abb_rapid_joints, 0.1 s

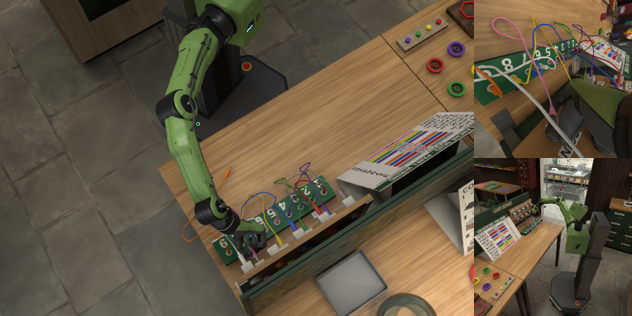R joints -41 124 56 45 30, 589 -607 952, 64 -47 -61, 28 88 -39, 1, tips 18 35 106, 18 57 108, 7 45 63, -10 43 56. Torso joints 522. Base. Camera 805 -825 2512, -26 25 -93, 79 61 -6
MoveAbsJ [-41.0,123.6,55.7,44.9,29.6], vmax, fine, tool0;
g_MoveTo 1.3;
Set_thumb [17.8,34.6,106.3];
Set_index [18.4,57.1,108.1];
Set_middle [6.6,44.8,63.4];
Set_ring [-9.9,43.2,56.4];
Set_torso [521.7];
Set_base [0.0,0.0,0.0];

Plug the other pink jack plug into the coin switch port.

MoveAbsJ [-42.6,125.0,54.5,44.6,29.7], vmax, fine, tool0;
g_MoveTo 0.5;
Set_thumb [17.8,38.6,104.5];
Set_index [19.0,52.7,105.6];
Set_middle [6.7,44.6,62.8];
Set_ring [-9.9,43.1,56.5];
Set_base [0.1,0.0,0.0];
